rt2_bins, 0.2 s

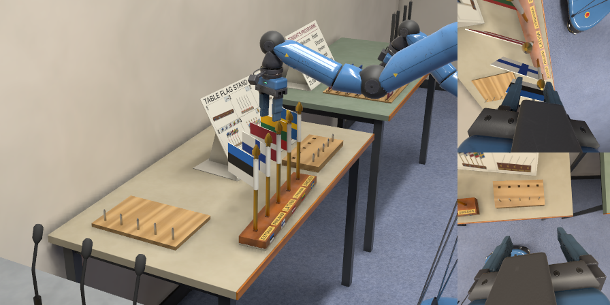R 464 -334 1094, 42 -13 -90, 2 -99 15, 94. L 682 246 1128, 0 2 -100, -88 48 1, 46. Base. Camera 23 2106 1865, 36 -84 -40, -92 -39 -1

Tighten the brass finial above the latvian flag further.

0 128 128 128 128 128 128 0 126 102 125 128 129 155 129 128 128 128
